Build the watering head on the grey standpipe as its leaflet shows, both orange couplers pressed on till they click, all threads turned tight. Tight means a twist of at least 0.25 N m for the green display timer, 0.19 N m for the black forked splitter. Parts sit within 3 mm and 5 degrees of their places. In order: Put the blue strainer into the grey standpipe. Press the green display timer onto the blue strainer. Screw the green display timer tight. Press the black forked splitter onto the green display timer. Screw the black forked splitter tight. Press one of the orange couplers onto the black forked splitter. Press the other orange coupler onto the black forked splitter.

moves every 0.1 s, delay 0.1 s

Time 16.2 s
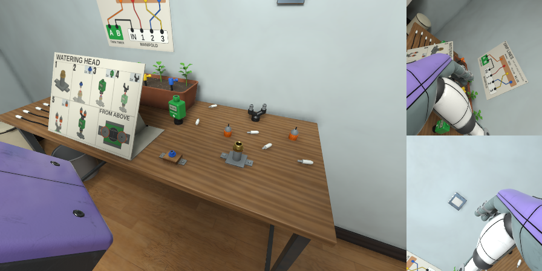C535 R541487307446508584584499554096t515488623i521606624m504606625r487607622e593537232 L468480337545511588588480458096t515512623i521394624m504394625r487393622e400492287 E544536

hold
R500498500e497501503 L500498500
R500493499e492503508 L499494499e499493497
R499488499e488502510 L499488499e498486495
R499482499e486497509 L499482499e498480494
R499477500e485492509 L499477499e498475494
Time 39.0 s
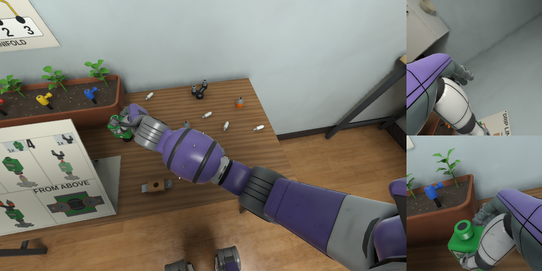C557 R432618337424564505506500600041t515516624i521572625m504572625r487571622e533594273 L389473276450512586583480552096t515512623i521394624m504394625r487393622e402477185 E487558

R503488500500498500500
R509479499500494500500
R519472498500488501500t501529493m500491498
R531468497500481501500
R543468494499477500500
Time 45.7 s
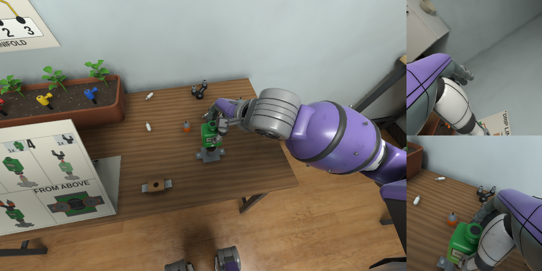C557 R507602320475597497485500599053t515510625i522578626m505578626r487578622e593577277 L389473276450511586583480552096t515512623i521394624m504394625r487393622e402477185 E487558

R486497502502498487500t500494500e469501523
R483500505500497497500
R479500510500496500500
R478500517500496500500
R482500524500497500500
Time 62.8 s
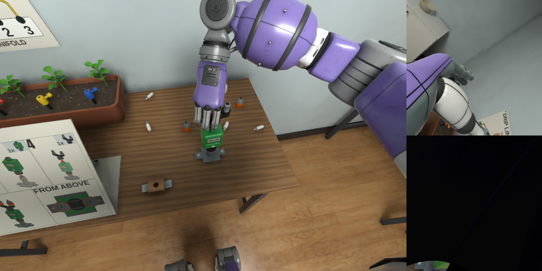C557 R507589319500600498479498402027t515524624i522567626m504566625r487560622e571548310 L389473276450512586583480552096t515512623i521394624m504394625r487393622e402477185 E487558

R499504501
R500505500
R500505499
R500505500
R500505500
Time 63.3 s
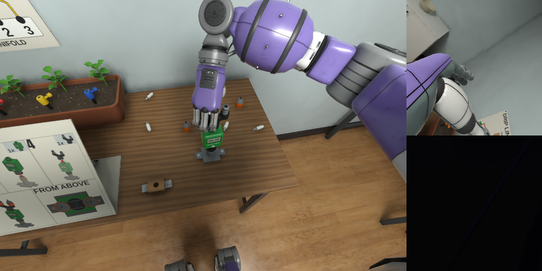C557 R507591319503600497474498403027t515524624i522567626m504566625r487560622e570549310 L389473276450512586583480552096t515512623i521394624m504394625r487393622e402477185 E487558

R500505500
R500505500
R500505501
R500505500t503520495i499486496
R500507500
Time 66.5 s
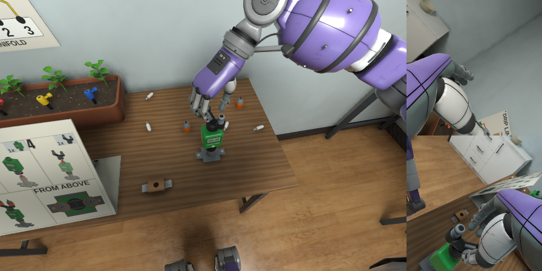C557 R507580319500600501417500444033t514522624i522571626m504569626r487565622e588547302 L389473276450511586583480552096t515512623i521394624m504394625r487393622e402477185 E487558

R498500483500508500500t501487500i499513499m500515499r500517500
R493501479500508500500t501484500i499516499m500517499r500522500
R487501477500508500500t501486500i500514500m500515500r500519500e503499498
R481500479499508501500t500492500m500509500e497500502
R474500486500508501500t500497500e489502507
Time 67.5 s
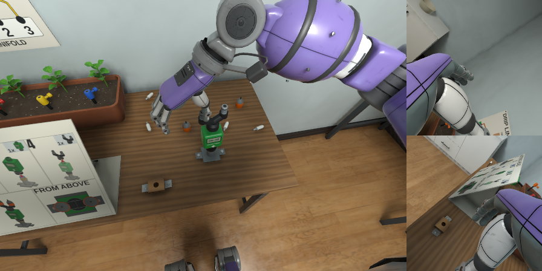C557 R489580311500600500405500469078t516499624i521593626m504592625r488593622e582548306 L389473276450512586583480552096t515512623i521394624m504394625r487393622e402477185 E487558

R503500532500508500500t498504500
R514500529501508500500t497502500
R523501522501508500500t496500499
R528501512500508500500
R529501500500508500500t498497499
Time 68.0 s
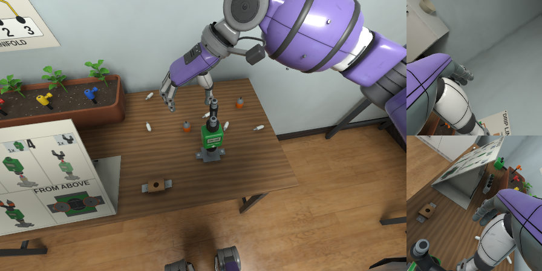C557 R495580325500600500401500484072t514506625i521593626m504592625r488593622e583547305 L389473276450512586583480552096t515512623i521394624m504394625r487393622e402477185 E487558

R526500489500507500500t500495500
R518500480500507500500t501495500e526494484
R510500475500508500500t502495500
R498500474500508500500
R487501476500508500500t503498500
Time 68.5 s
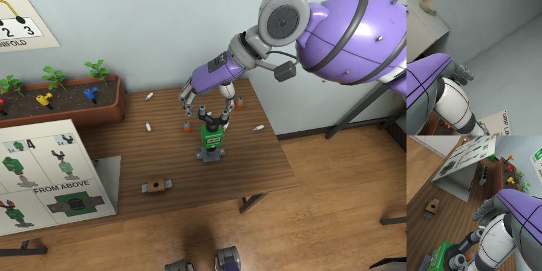C557 R504580318500600501400500498077t512500624i521593626m504592625r488593622e596545298 L389473276450511586583480552096t515512623i521394624m504394625r487393622e402477185 E487558

R478501484499508500500t504500500
R472500493499508500500t504501500
R470500504500508500500t503503501
R473500515501508500500t502504501
R481500524500508501500t501505501
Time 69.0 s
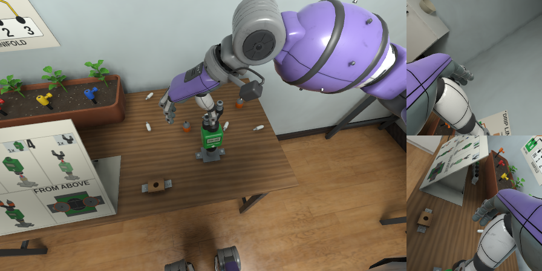C557 R493581313501600500401501511080t516497624i521593626m504592625r488593622e589548302 L389473276450512586583480552096t515512623i521394624m504394625r487393622e402477185 E487558

R490500530500508501500t500506500
R501500533501508500500t498505500
R512500531501508500500t497504500
R522500524500508500500t496502500e515493494
R529500516500508500500t495501500
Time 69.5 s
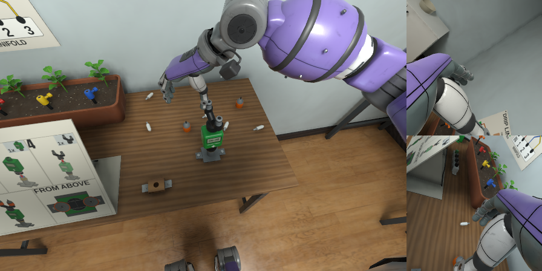C557 R491581328500600500404500527074t518504624i521593626m504592625r488593622e584548305 L389473276450512586583480552096t515512623i521394624m504394625r487393622e402477185 E487558

R530500503501507500500
R529501492500507500500t497498500
R522501482500508500500t499496500
R514501476500508500500t500495500
R502500473500508500500
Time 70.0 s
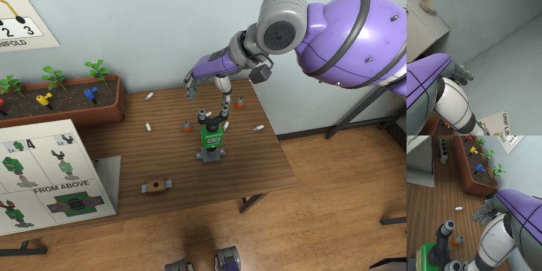C557 R504581328500600500408500539073t512505624i521593626m504592625r488593622e597545297 L389473276450511586583480552096t515512623i521394624m504394625r487393622e402477185 E487558

R491500475500508500500t502496500
R481500481499508500500t503497500
R475500490499508500500t504498500
R472500501500508500500t505500500
R473500511500508500500t504502500
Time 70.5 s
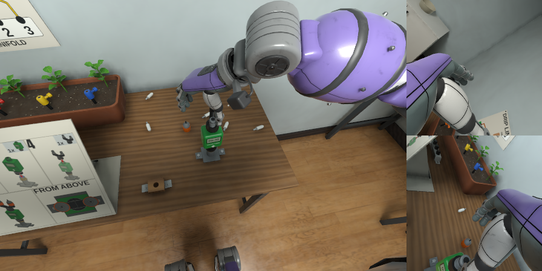C557 R497581317500600500416500553080t513498624i521593626m504592625r488593622e593548299 L389473276450512586583480552096t515512623i521394624m504394625r487393622e402477185 E487558

R479500521500508500500t503504500e476501514
R487501528500508500500
R500500532501508500500t501505501
R511500532501508500500t499505501
R522500526501508500500
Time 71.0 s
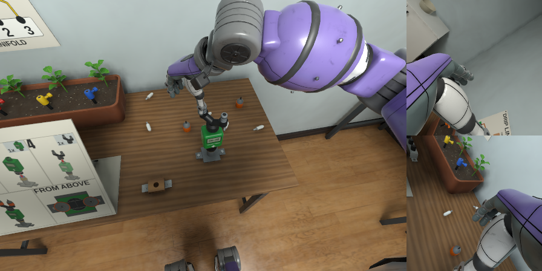C557 R491581330500600500424500565078t519499624i521593626m504592625r488593622e583549305 L389473276450512586583480552096t515512623i521394624m504394625r487393622e402477185 E487558

R527501518500508500500t497504500
R526501508500508500500t496502500
R521500502500507500500t495500500
R512500499
R504500499500501500500t497497499
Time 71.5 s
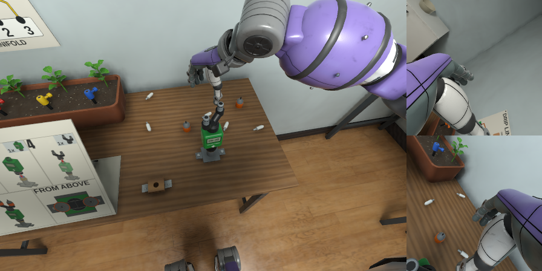C557 R503581336500600500434500575072t515505625i521593626m504592625r488593622e591548301 L389473276450511586583480552096t515512623i521394624m504394625r487393622e402477185 E487558

Rt498496499
hold
R500499500t500495500
R500495501
R500490499t501495500
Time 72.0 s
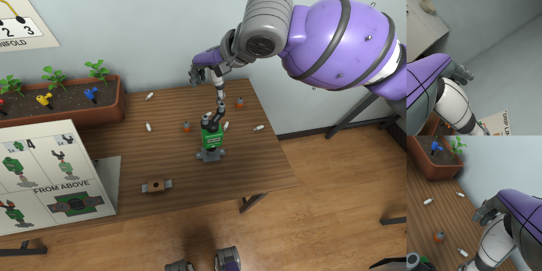C557 R503581336500600500434500575074t513503624i521593626m504592625r488593622e591548300 L389473276450512586583480552096t515512623i521394624m504394625r487393622e402477185 E487558

R501487490500499500500
R504488479500498500500t502496499
R507492470500497500500t503496499e513493493
R509496466500497500500t502499500e514494491
R507498471t501502500e511496493
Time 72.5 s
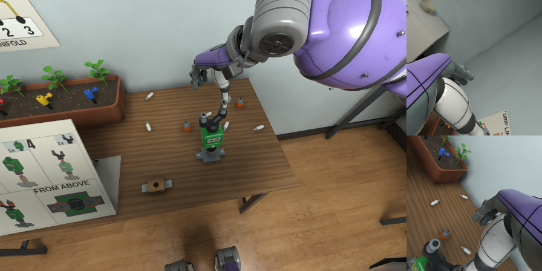C557 R505576329500600500432500574079t514499624i521593626m504592625r488593622e594545299 L389473276450511586583480552096t515512623i521394624m504394625r487393622e402477185 E487558

R505500480499499500500
R502500490t500502500
hold
hold
hold
R500503500t500507500i500497499m500495500r500496500
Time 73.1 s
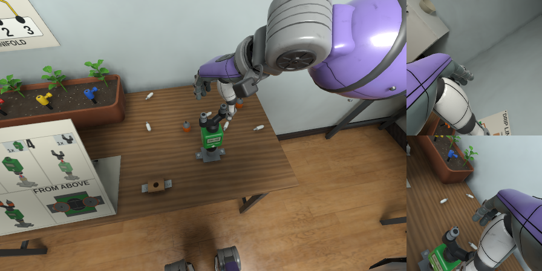C557 R507575319500600500431500572076t515501624i521593626m504592625r488593622e598544297 L389473276450511586583480552096t515512623i521394624m504394625r487393622e402477185 E487558

R500508500
R500515500t500506500i500496500m500495500r500496500
R500520500t500506500i500493500m500495500r500495500
R500523500t500505500m500495500
R500525500t500505500i500495500m500495500r500495500
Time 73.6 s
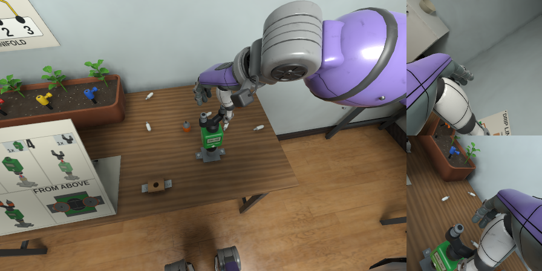C557 R507581319500600500431500572063t515508624i521587625m504586625r488588622e598546295 L389473276450512586583480552096t515512623i521394624m504394625r487393622e402477185 E487558

R500524500501499500500t500504500i500495500m500495500r500495500
R500523500t500504500i500495500m500495500r500495500
R500518500500500500500t500504500i500495500m500495500r500495500
R500512500t500504500i500495500m500495500r500495500
Rt500503500i500495500m500495500r500495500
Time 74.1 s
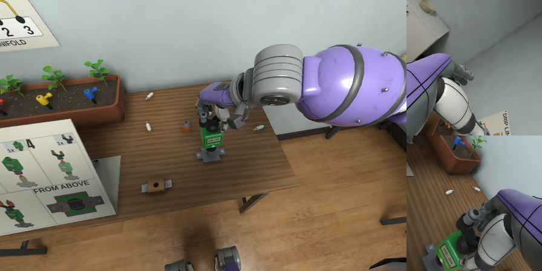C557 R507592319500600500430500572050t515515624i521579625m504579625r488581622e599552292 L389473276450512586583480552096t515512623i521394624m504394625r487393622e402477185 E487558

Rt500503500i500495500m500495500r500495500
Rt500503500i500496500m500495500r500495500
Rt500504500i500496500m500495500r500495500
Ri500496500m500495500r500495500
Rt500504500i500496500m500495500r500495500
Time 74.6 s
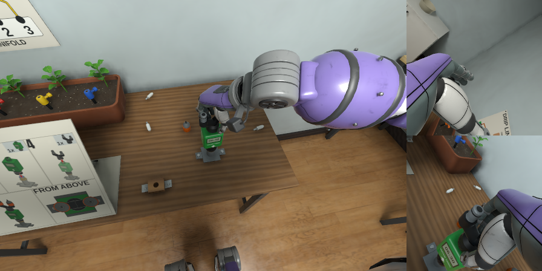C557 R507594319500600500430500572036t515520624i521571625m504571625r488572622e599552292 L389473276450512586583480552096t515512623i521394624m504394625r487393622e402477185 E487558

Ri500496500m500495500r500495500
R500500500500501500500t499500500i499500500m500495500r500495500
R500500500500507500500t500505499i500497499m500499499r500495500
R500500500500513500500t501519496i499490498m500496498
R501500499500517500500t502526493i500486496m500494497
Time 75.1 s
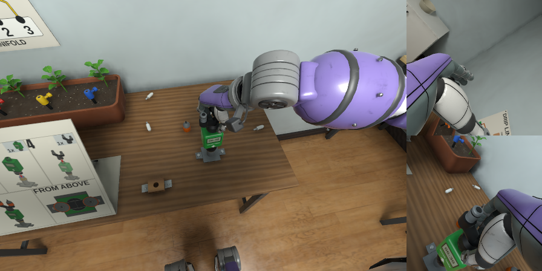C557 R507594319500600500433500574031t515522624i521569625m504566626r488565622e598553292 L389473276450512586583480552096t515512623i521394624m504394625r487393622e402477185 E487558

R501500500500518500500t503524493m500493497e489506506
R500500501500518499500t504525493i499484496m500490497r500498500
R500500501500517499500t506527491i498483495m500489496
R500500501500517500500t507530489i498482494m500489496
R501500500500517500500t508534487i499480493m500488496
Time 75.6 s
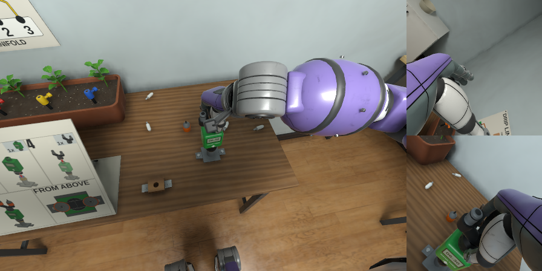C557 R507594319500600500459500591027t512525624i522567625m504566625r488562622e592557295 L389473276450512586583480552096t515512623i521394624m504394625r487393622e402477185 E487558

R501500500500518499500t509534487i499480493
R501500501500518499500
R500500501500518500500t511533487i497480493
R501500501500517500500
R501500501500513499500
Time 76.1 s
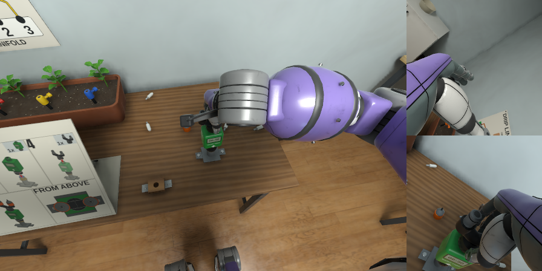C557 R507594319500600500489500599025t510526624i523567625m503565625r488561622e584562298 L389473276450512586583480552096t515512623i521394624m504394625r487393622e402477185 E487558

R500500501500509499500t514533487
R501500501500507500500e494500503
R501500501500506500500
R501500501500506500500t515534487
R500500501500506500500
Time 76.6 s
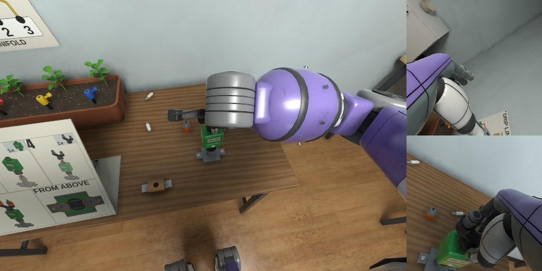C557 R507594319500600500505500600025t510526624i522567625m503565625r488561622e579564300 L389473276450511586583480552096t515512623i521394624m504394625r487393622e402477185 E487558

R500500501500505500500
Rt516534487i498480493
hold
hold
R500500501500493499500t517534486i497479493
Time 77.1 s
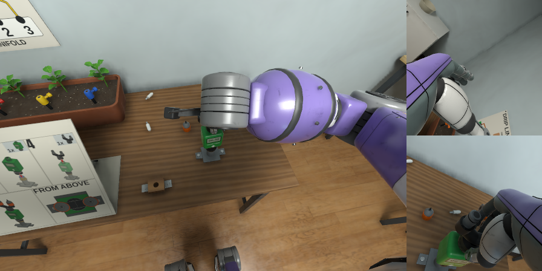C557 R507594319500600500511500599025t510525624i523566625m503565625r488561622e577565300 L389473276450511586583480552096t515512623i521394624m504394625r487393622e402477185 E487558

R500500501500484499500
R500500501500480500500
R499500501499480501500
R498500500499480501500i498478492m501492496
R498500500500482500500e518488495
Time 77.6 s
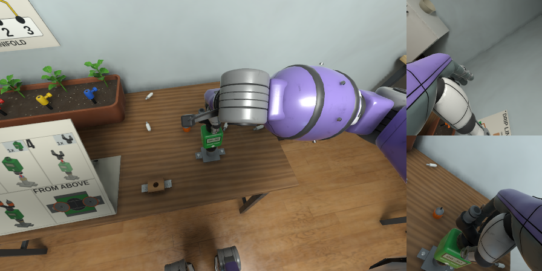C557 R507594319501600500482500598025t518525624i521568626m503562625r488561622e585561298 L389473276450511586583480552096t515512623i521394624m504394625r487393622e402477185 E487558

R497500500500488500500
R497500500500495501500t505534487m501494498
hold
Rt502534487
R496500499500498500500
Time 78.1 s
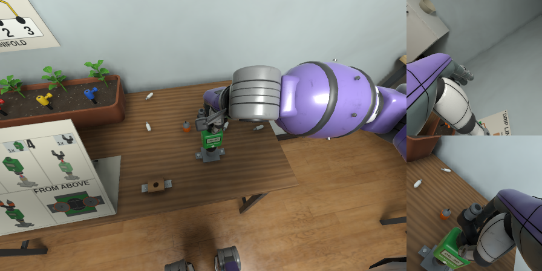C557 R508594320500600500469500595025t521525624i519568626m503562624r488561622e590558296 L389473276450511586583480552096t515512623i521394624m504394625r487393622e402477185 E487558

R496500499500491500500
R496500499500484501500t501534487
R497500499500481501500
R496500499500481501500t498533487
R496500499499487501500t495532487m502496498
